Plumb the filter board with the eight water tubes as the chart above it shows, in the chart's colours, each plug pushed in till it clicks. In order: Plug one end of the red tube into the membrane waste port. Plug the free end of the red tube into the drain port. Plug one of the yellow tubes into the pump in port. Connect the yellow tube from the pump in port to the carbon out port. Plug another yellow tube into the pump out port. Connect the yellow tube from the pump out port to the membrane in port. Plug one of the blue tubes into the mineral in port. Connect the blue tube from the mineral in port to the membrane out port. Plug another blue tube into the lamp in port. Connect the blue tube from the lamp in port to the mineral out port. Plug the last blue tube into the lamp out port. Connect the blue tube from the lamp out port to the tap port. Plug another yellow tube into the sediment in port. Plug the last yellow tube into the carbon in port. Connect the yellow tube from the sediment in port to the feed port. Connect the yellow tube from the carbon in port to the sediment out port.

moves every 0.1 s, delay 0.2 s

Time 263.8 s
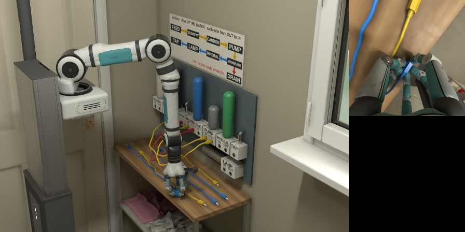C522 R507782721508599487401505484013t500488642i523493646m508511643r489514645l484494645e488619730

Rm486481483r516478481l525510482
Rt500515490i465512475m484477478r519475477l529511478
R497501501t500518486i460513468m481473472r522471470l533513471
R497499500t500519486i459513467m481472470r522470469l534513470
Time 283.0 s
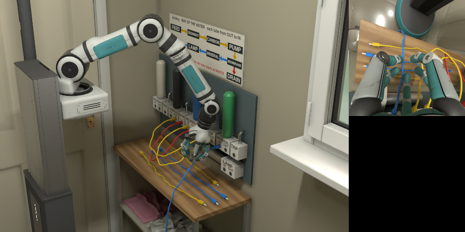C522 R523739727468595502504499600038t500473646i526491647m516522647r484522647l474492646e481598726

R502502502495487499500
R501500501497492499500
R500500501498496500500
R500500500499498500500
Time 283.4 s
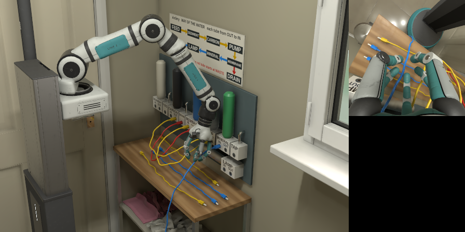C522 R525741729472595484477509597038t500473646i526491647m516522647r484522647l474492646e482600734

R499500500
hold
hold
hold
R498511501500505500500
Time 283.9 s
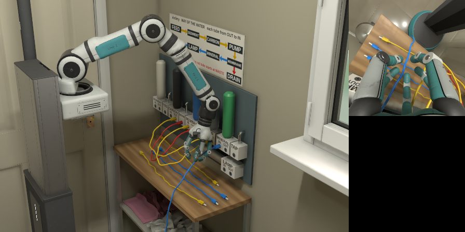C522 R525741729472594483475510596038t500473646i526491647m516522647r484522647l474492646e482600735

R496522503500509500500
R496524502500507500500
R499517500500503500500
R499509500
